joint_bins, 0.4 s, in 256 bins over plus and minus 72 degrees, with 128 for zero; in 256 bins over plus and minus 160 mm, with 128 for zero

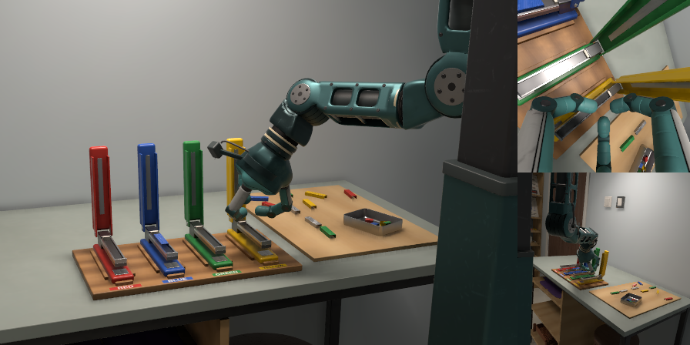R joints -30 -9 94 29 -62 69, 382 189 80, 55 3 -83, 45 -85 27, 22, tips 0 -19 136, 16 9 136, -16 9 137. Torso joints 836. Base. Camera -759 659 473, 89 -38 -25, -39 -92 3

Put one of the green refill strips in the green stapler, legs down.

168 123 130 135 115 99 37 128 128 128 128 128 128 128 128 128 128 128 128 128
